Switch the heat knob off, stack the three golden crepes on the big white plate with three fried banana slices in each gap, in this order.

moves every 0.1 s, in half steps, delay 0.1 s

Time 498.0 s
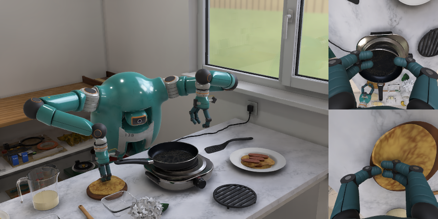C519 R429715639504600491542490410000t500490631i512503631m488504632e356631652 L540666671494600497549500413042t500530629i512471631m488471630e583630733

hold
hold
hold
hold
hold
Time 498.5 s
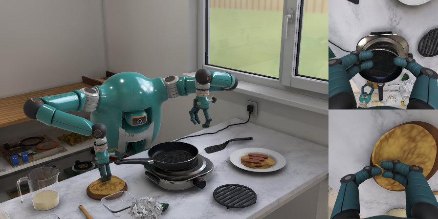C519 R429715639504600491542490410000t500491630i512503631m488503631e357631652 L540666671494600497549500413042t500530629i512471631m488471630e583630733

hold
hold
hold
hold
hold
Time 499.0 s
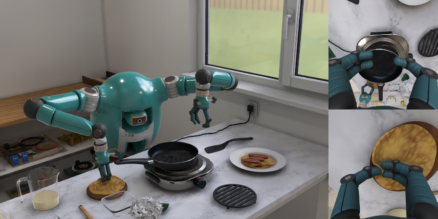C519 R429715639504600491542490410000t500491630i512503631m488503631e357631652 L540666671494600497549500413042t500530629i512471631m488471630e583630733

hold
Rm500494497
hold
hold
hold
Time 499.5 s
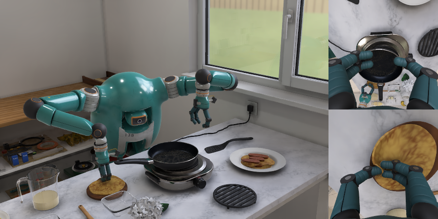C519 R429715639504600491542490410000t500491630i512503631m488503631e357631652 L540666671494600497549500413042t500530629i512471631m488471630e583630733

hold
hold
hold
hold
hold
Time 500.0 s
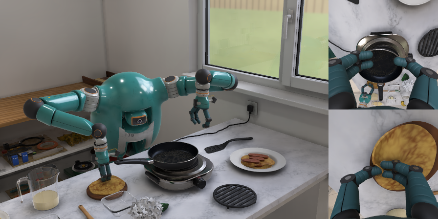C519 R429715639504600491542490410000t500491630i512502631m488503631e357631652 L540666671494600497549500413042t500530629i512471631m488471630e583630733

hold
hold
hold
hold
hold
